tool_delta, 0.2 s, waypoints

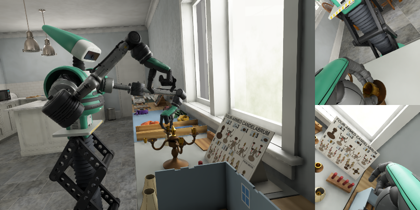R 13 75 798, -1 100 0, 98 1 21, 40, tips 15 9 117, 15 85 118, 6 43 74, -10 40 66, -22 39 59. L 34 339 1228, 0 100 0, 92 1 38, 25, tips 16 -25 125, 23 -65 126, 7 -65 125, -10 -41 57, -22 -42 51. Base. Camera 538, -1 16 99, 100 8 0

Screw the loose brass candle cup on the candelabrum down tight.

R500500500500500500501t500500500i500499500m500501500r500500500l500500500 L500501500499500501504t499502500i500497500m500497500r500500500l501501501 B500500500
